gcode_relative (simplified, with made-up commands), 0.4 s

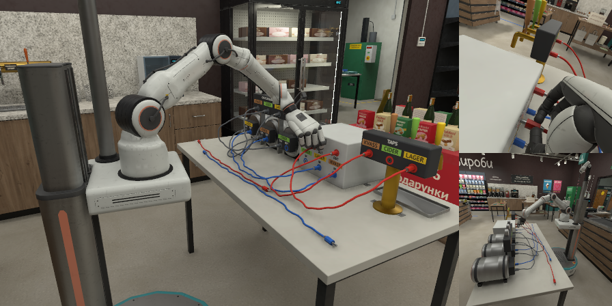R 788 175 939, 32 4 -95, 14 -99 0, 0, tips 24 56 154, 25 86 156, 9 64 89, -15 61 79, -31 60 72. Base. Camera 44 -959 1362, 28 91 -32, 95 -30 -1

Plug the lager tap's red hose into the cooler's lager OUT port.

G91 G1 X6.9 Y1.0 Z0.2 A0.0 B0.0 C0.0 S0.5
